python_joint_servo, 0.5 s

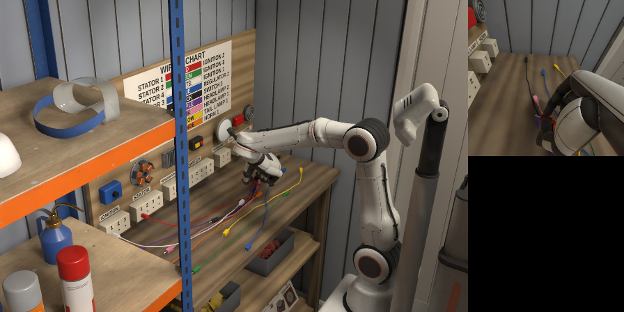R joints 4 7 107 -67 74 117, 608 -196 45, 42 -11 -90, -37 -93 -5, 0, tips 24 53 155, 26 80 157, 9 64 89, -15 61 80, -31 59 72. Torso joints 277. Base. Camera -291 1284 1011, 50 -74 -45, -83 -56 1
arm.servo_j([0.076, 0.124, 1.873, -1.163, 1.286, 2.042])
arm.gripper.move(0.000)
arm.move_thumb(0.024, 0.053, 0.155)
arm.move_index(0.026, 0.080, 0.157)
arm.move_middle(0.009, 0.064, 0.089)
arm.move_ring(-0.015, 0.061, 0.080)
arm.move_little(-0.031, 0.059, 0.072)
torso.move(0.277)
base.move(0.000, 0.000, 0.000)

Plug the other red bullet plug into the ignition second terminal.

arm.servo_j([-0.145, 0.011, 1.904, -1.077, 1.391, 2.010])
arm.move_thumb(0.028, 0.074, 0.143)
arm.move_index(0.030, 0.060, 0.144)
arm.move_ring(-0.014, 0.060, 0.080)
